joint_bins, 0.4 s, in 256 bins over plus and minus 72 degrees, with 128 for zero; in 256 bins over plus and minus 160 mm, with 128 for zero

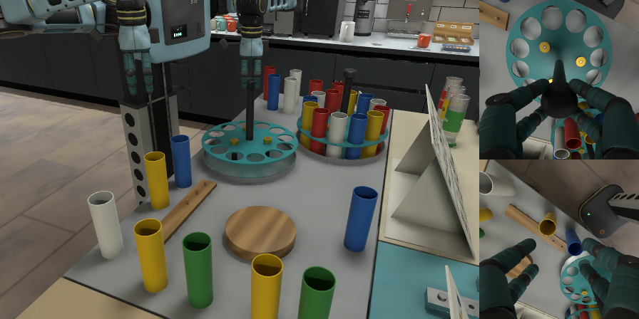R joints 70 101 -49 131 -73 103 75, 309 -371 330, 0 0 -100, -75 66 0, 54, tips 18 -35 131, 19 35 131, -19 35 131, -19 -35 131. L joints 95 13 -89 99 -85 91 -151, 396 -31 262, 0 0 -100, -55 84 0, 22, tips 19 19 130, 19 -19 130, -19 -18 130, -19 19 130. Torso joints 759. Base. Camera 969 -907 593, -50 71 -50, 82 58 0

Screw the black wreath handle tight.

128 128 128 128 128 128 128 123 128 128 128 128 128 128 128 128 128 128 128 128 128 128 128 129 128 128 128 82 128 141 130 128 110 132 128 111 131 128 145 132 128 128 128 128
